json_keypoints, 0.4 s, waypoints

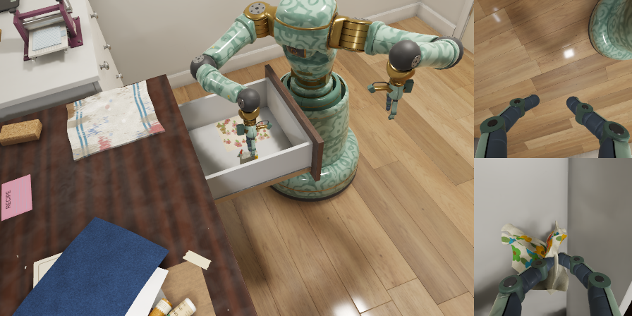R 522 -22 646, 29 9 -95, 68 68 28, 0, tips 0 -3 97, 0 8 98. L 400 330 814, 0 0 -100, -94 -34 0, 22, tips 0 17 97, 0 -16 97. Camera 1202 358 1528, -55 -35 -76, -43 90 -10
{"right": {"points": [486.8, -33.0, 760.6, 515.4, -28.7, 643.7, 528.9, -15.0, 649.2], "thumb": [0.0, -2.9, 97.1], "index": [0.0, 7.6, 97.8]}, "left": {"points": [399.2, 330.4, 934.5, 379.8, 323.1, 814.4, 419.7, 337.6, 814.6], "thumb": [0.0, 16.9, 96.5], "index": [0.0, -16.5, 96.9]}}

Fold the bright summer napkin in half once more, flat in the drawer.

{"right": {"points": [489.1, -31.4, 762.5, 508.8, -35.6, 643.8, 522.7, -21.6, 647.3], "thumb": [0.0, 10.6, 89.8], "index": [0.0, -12.7, 86.6]}, "left": {"points": [399.2, 330.2, 934.5, 379.7, 322.9, 814.4, 419.8, 337.5, 814.6], "thumb": [0.0, 16.6, 96.3], "index": [0.0, -16.9, 96.7]}}
